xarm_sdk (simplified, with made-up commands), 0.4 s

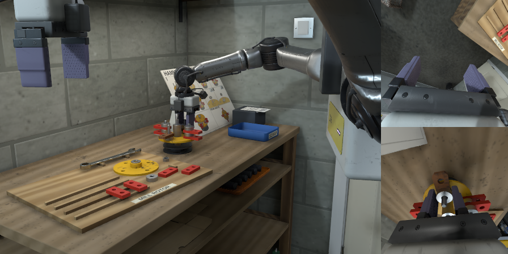R 531 -495 87, 0 0 -100, -94 35 0, 32. L 516 347 352, 0 0 -100, 0 -100 0, 94. Base. Camera 214 846 404, 21 -95 -23, -98 -21 -1
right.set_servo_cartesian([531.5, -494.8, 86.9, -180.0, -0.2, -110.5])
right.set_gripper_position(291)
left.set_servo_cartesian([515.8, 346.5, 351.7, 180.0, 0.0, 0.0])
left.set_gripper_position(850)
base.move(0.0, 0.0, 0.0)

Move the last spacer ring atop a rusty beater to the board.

right.set_servo_cartesian([531.5, -494.7, 116.6, -180.1, -0.2, -110.5])
right.set_gripper_position(0)
left.set_servo_cartesian([515.7, 346.6, 351.7, 180.0, 0.0, 0.0])
